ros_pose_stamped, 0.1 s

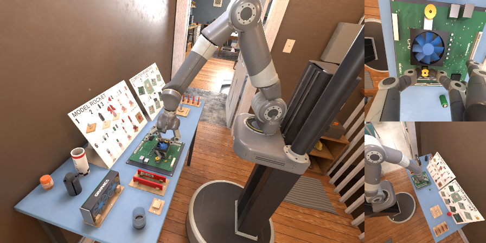R 490 79 61, 4 0 -100, 100 3 4, 13, tips 0 -20 174, 30 104 172, 0 16 177, -30 104 172. Base. Camera 284 764 672, 16 -82 -55, -96 -26 11
pose: {position: {x: 0.4899, y: 0.0793, z: 0.0607}, orientation: {x: 0.696, y: 0.717, z: 0.016, w: 0.016}}
gripper: {position: 0.0126}
thumb: {thumb_x: 0.0000, thumb_y: -0.0196, thumb_z: 0.1743}
index: {index_x: 0.0303, index_y: 0.1040, index_z: 0.1721}
middle: {middle_x: 0.0000, middle_y: 0.0163, middle_z: 0.1767}
ring: {ring_x: -0.0303, ring_y: 0.1043, ring_z: 0.1717}
base: {forward: 0.0000, left: 0.0000, turn_left: 0.000}

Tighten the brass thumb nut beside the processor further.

pose: {position: {x: 0.4899, y: 0.0792, z: 0.0616}, orientation: {x: 0.823, y: 0.568, z: 0.012, w: 0.019}}
gripper: {position: 0.0000}
thumb: {thumb_x: 0.0000, thumb_y: 0.0030, thumb_z: 0.1637}
index: {index_x: 0.0303, index_y: 0.0983, index_z: 0.1755}
middle: {middle_x: 0.0000, middle_y: -0.0192, middle_z: 0.1577}
ring: {ring_x: -0.0303, ring_y: 0.0973, ring_z: 0.1757}
base: {forward: 0.0001, left: 0.0000, turn_left: 0.000}
